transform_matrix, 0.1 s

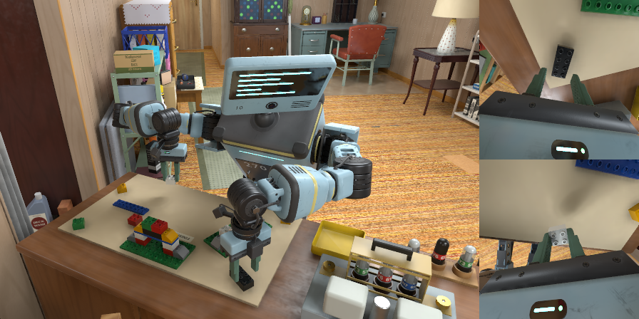R 408 -245 79, 1 -2 -100, 37 -93 2, 30. L 668 157 59, -1 -2 -100, -87 49 0, 48. Base. Camera 1234 415 682, -80 -39 -46, -44 90 0
right matrix: 0.927 0.375 0.007 0.408 0.375 -0.927 -0.017 -0.245 0.000 0.019 -1.000 0.079; gripper: 0.030
left matrix: -0.489 -0.872 -0.008 0.668 -0.872 0.489 -0.016 0.157 0.018 0.000 -1.000 0.059; gripper: 0.048
base: 0.000 0.000 0.000

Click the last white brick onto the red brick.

right matrix: 0.970 0.242 0.009 0.417 0.242 -0.970 -0.005 -0.184 0.007 0.007 -1.000 0.085; gripper: 0.000
left matrix: -0.489 -0.872 -0.008 0.668 -0.872 0.489 -0.016 0.157 0.018 -0.001 -1.000 0.060
